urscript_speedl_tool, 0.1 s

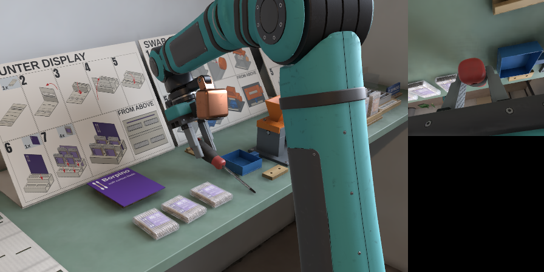R 3 445 979, 36 86 -35, 70 0 71, 32. Camera 500, 0 39 92, 100 0 0

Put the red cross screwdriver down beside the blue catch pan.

speedl(in_tool([0.049, 0.001, 0.055, 0.00, 0.00, 0.00]), a=5)
rq_move(186)
